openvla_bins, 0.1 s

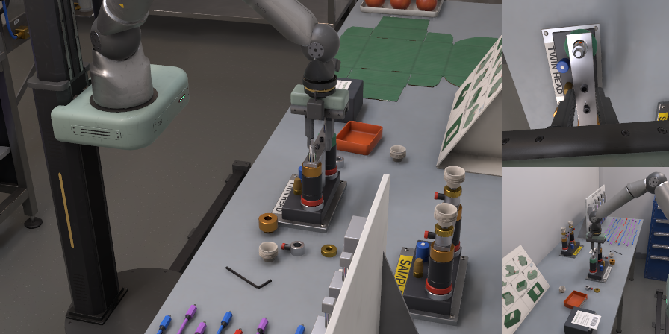R 144 -50 1756, 4 86 50, 95 13 -29, 27. Base. Camera 999, -4 -86 -50

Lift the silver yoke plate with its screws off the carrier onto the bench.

128 126 127 128 128 128 0 128 128 128
